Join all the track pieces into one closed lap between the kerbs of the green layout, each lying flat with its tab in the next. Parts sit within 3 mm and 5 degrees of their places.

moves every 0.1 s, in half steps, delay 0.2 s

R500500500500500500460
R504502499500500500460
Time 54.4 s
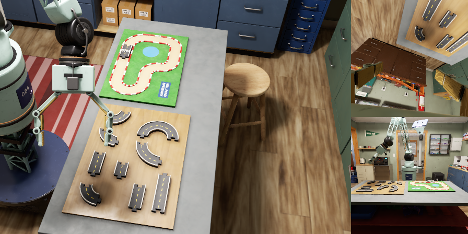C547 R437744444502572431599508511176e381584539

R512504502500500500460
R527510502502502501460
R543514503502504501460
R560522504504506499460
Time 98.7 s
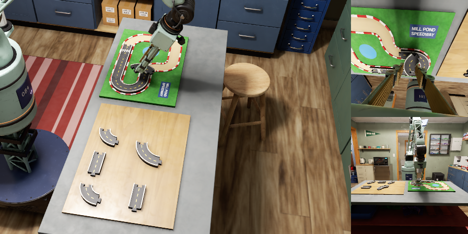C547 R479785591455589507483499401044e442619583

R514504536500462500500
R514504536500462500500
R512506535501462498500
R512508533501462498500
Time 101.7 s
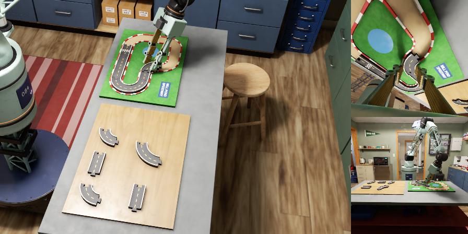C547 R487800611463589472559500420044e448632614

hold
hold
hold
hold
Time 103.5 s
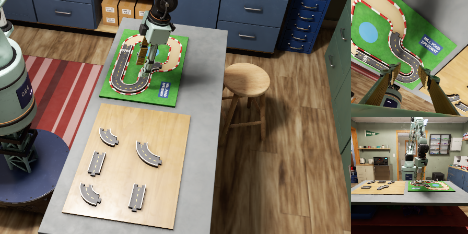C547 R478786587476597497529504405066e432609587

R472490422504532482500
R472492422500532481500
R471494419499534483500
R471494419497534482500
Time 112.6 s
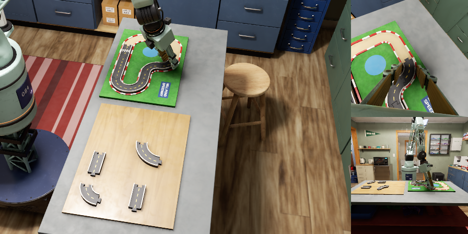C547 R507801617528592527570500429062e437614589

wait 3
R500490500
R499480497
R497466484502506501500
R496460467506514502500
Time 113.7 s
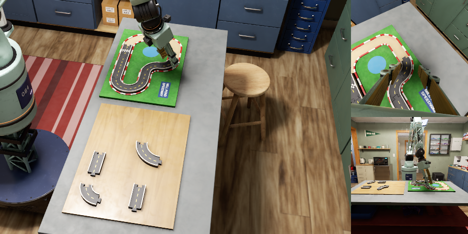C547 R506793610530591528563503422066e431608584

R489486415509536499500
R489488410507538498500
R489488410506538496500
R489490408506538496500
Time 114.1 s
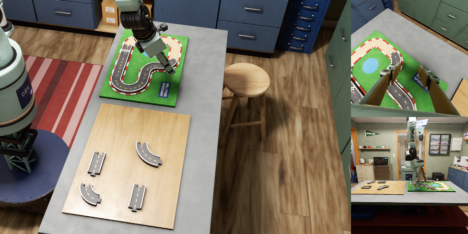C547 R504789593538588527541511409066e427605573

R487490408504540495500
R489492408499540496500
R488492406497540495500
R489492404495540496500
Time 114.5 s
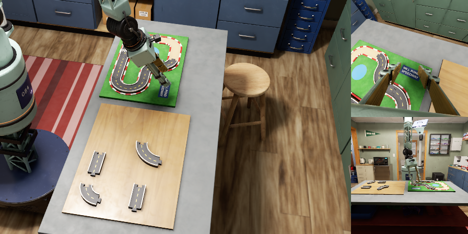C547 R502786574548586520514515402066e423602563

R488494400493540496500
R488494400490538497500
R489496398489540496500
R488494400487540496500
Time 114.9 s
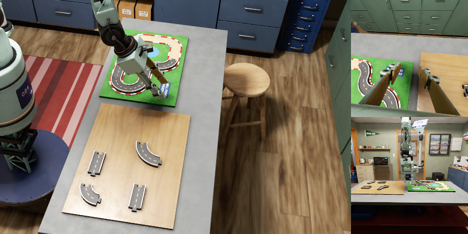C547 R499785554554584505487515402066e420601557

R489496398486540498500
R487496397485540500500
R489498398485540501500
R488498400483540501500
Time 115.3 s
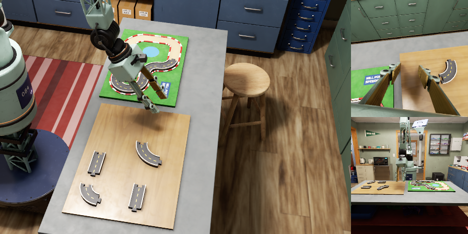C547 R496784532555582486461510408066e418601553

R488500400484540503500
R487502401486540504500
R489502404486542504500
R489502404486542504500
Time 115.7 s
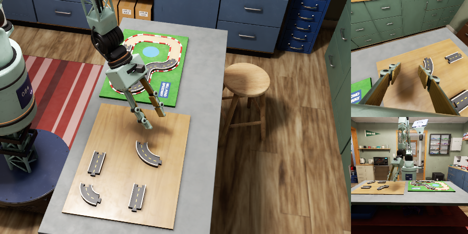C547 R493783510548581465438503422066e420602550

R490502407488542505500
R488506406492540504500
R491506409495540503500
R491504411495540503500
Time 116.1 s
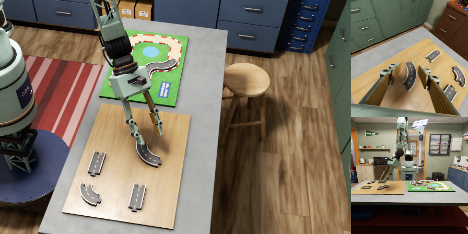C547 R490783489533579448418497443066e423606546

R490506413497540501500
R491510415500540500500
R491510415503540499500
R495512418505538497500
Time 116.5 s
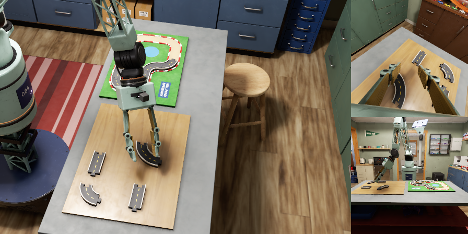C547 R487785470516579441405495468066e427611539

R492514420506536496500
R490518425508534494500
R494526439506528494500
R496530455504522495500
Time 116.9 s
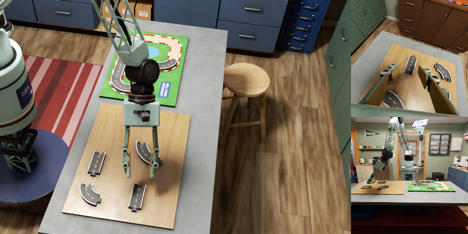C547 R485788453500582443400497496066e430618528

R499530477501510496500
R499524491
R500514500
R502508501498500499500
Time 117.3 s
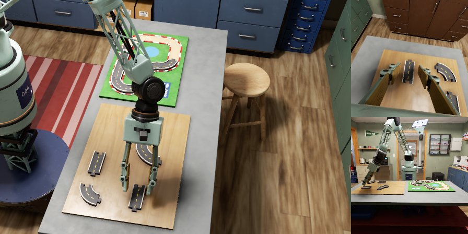C547 R484794443493585447401499513066e432624519

hold
hold
hold
R499508502
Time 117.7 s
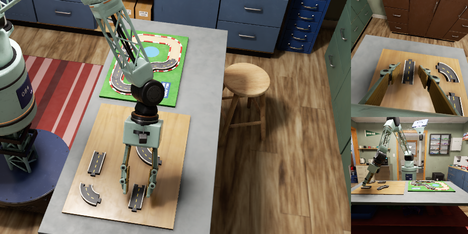C547 R484796443493584447401500512066e433626519

R499518502
R500524500
R500524500500500500469
R500516500
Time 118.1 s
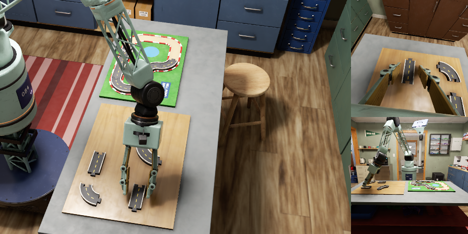C547 R484798443493584447401500512066e434626518

R500508500
R500502500
hold
hold
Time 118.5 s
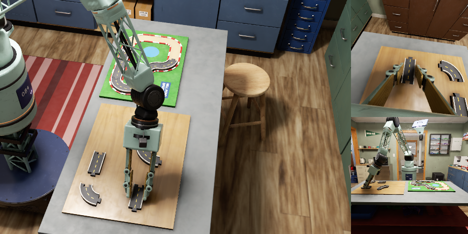C547 R484801443493584447401500513043e436629517

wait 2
R500492500
R501480503
R503468518500492500500
R505464535500484500500
R507468557500474500500
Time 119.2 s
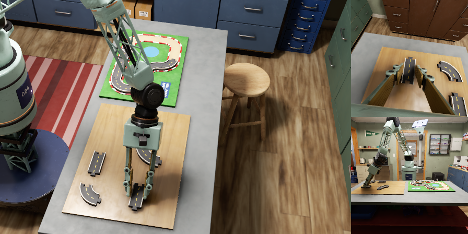C547 R484798443494584447401500512043e435628518

R510476573502468501500
R512482581502464501500
R514484582502462501500
R514488582502462501500
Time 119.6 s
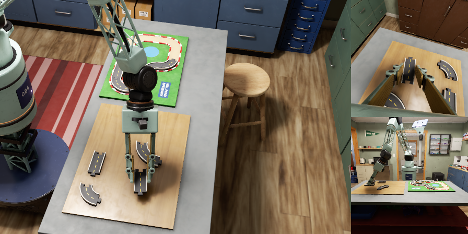C547 R486792456505584446400501491043e430619526

R513488584502462501500
R513490584502460501500
R511492583504460501500
R511494583504460501500
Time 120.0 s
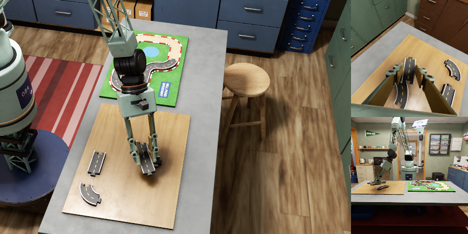C547 R489789474520584449407500464043e427612535

R513492584504462501500
R513492584502462501500
R516494583502460501500
R516494583502460501500
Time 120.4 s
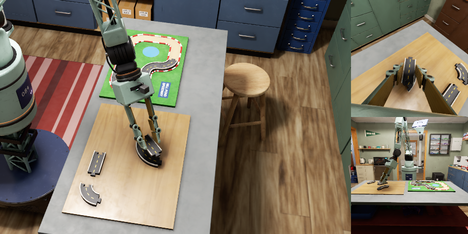C547 R491788491532584456420499439043e424607542

R514494582504460499500
R516494583504460499500
R516494583504460499500
R515494585504458499500
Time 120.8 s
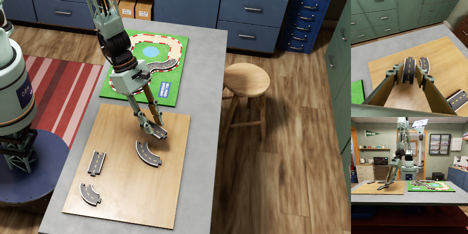C547 R494786509543584467441499419043e421604548

R515496585503458499500
R516496583503460499500
R517496583504460501500
R516496583504458501500
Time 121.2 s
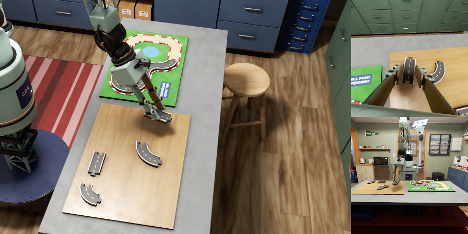C547 R497786527550584481466499406043e420602552

R515498585504458499500
R515498585504460499500
R515498585503460499500
R515498585503458499500
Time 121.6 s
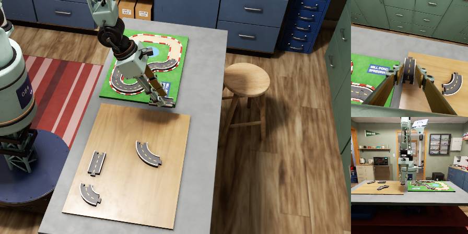C547 R499785545553585496494499400043e419601556

R517498583504458499500
R516500583504458499500
R515500585504460499500
R515502585504460499500
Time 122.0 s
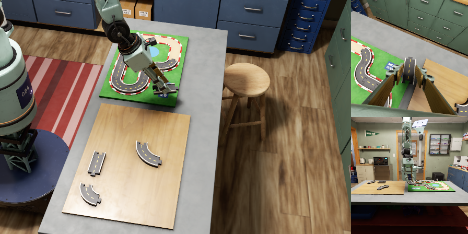C547 R502784562552585511523499403043e420601560

R516502583503460499500
R516502583503458499500
R515500585504460499500
R515502585504460499500
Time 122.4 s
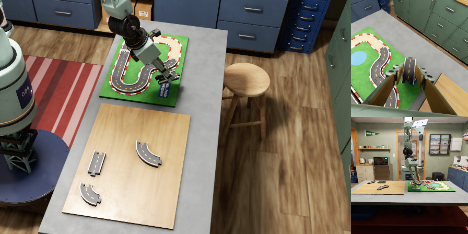C547 R505785580546585525549499413043e423602564

R517502585503460499500
R515502585503460499500
R516504583504460499500
R517506583504460499500
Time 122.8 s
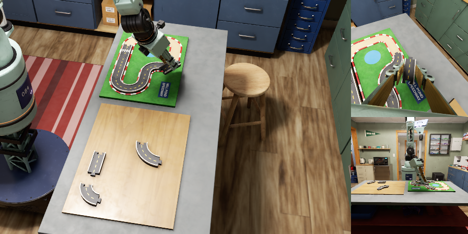C547 R507785598537585537572499430043e427605569

R517506583503460499500
R514506586503460499500
R515508585503460499500
R514512582504462499500
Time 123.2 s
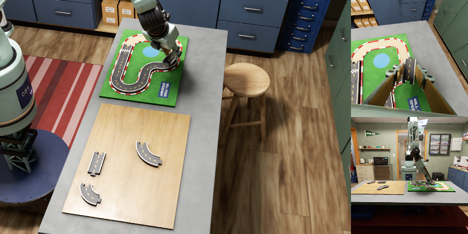C547 R510787615524585547589500454043e433610576

R513518578504464499500
R511524564503472499500
R510530547503480499500
R506528527503490497500
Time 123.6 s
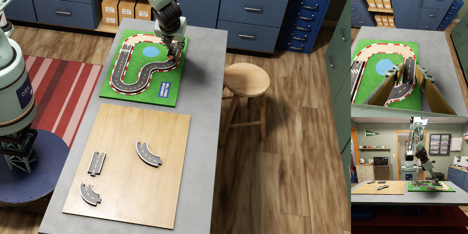C547 R512790632510585552598501480043e440617584

R503526509503496497500
R500516500
R501510498
R501504498
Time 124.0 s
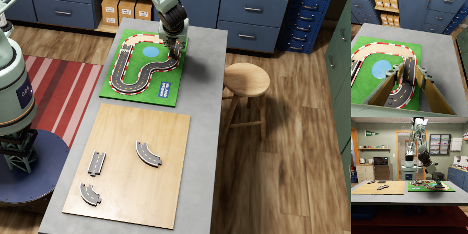C547 R513795637507584553599500488043e446623588

hold
hold
R500500500
hold
hold
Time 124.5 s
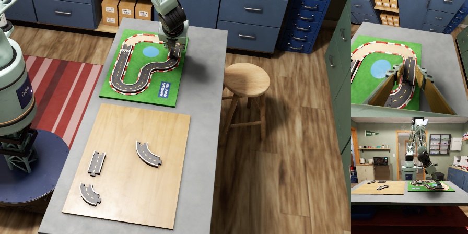C547 R513797637507584553599500487043e447624587

R501500498
R500500494
R498502493
R499502496
R501506498
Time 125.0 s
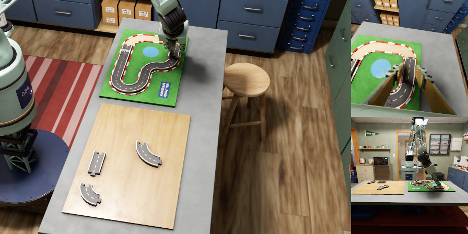C547 R513797636507584553599500487043e447624587

R500508500
R500510500
R500512500
R500510500
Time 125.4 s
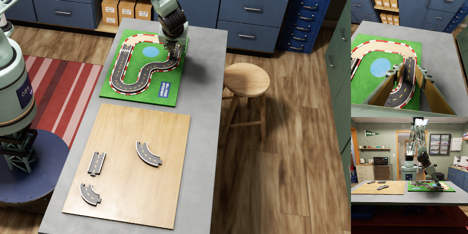C547 R513798636507584553599500487043e447625587

R500508500
R500504500500500500523
hold
R500502500
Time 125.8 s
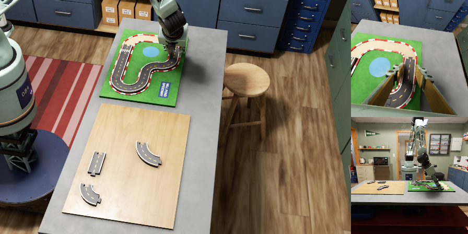C547 R513800636507584553599500487043e449626587

hold
hold
hold
hold
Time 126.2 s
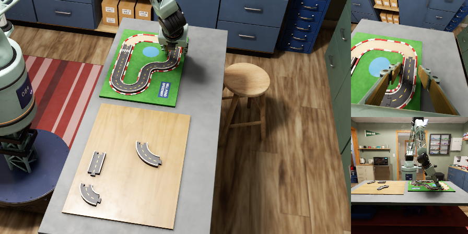C547 R513800636507584553599500487066e449626587

hold
R500490500
R499480497
R493466483501506503500
R488462467503514503500
R478462438505522504500
R469470419506530506500
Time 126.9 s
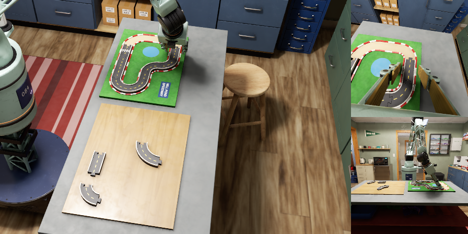C547 R513797635507584553599500486066e446624586

R465476405508534507500
R464482402508536507500
R464486402506538506500
R463488400504538508500
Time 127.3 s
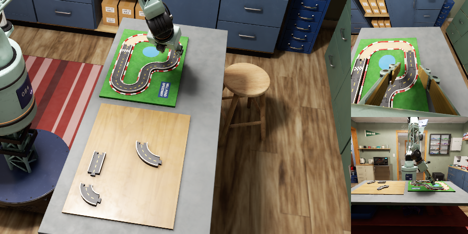C547 R507790619516582555594504466066e439615574

R463488400500536506500
R463492400500536506500
R463492400499538504500
R463494398499538504500
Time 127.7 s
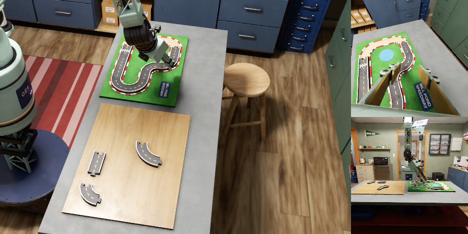C547 R499787598529580552580509441066e431609561

R461494397498538506500
R462494395496538505500
R461496397496538505500
R461496397494538504500
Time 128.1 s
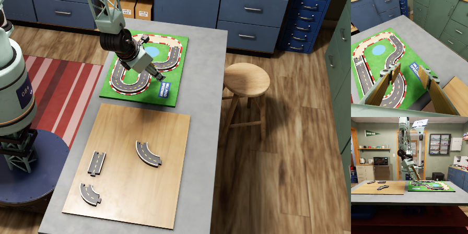C547 R491785576540580544561512422066e422604550

R462498395494538504500
R462498395494538504500
R463498394494538506500
R463498394492538506500
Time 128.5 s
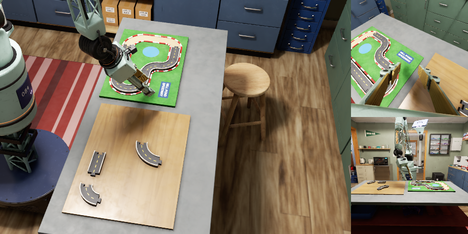C547 R483784555549582530537512408066e414600541

R465498394492538506500
R463500394492538504500
R463500394492538504500
R463500392492536506500
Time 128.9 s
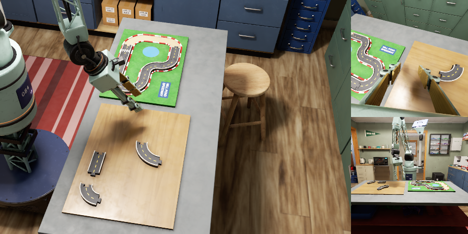C547 R474783532553584514511510401066e406598533

R463500394492536506500
R463500394492538506500
R463500392490538505500
R465502392492536506500
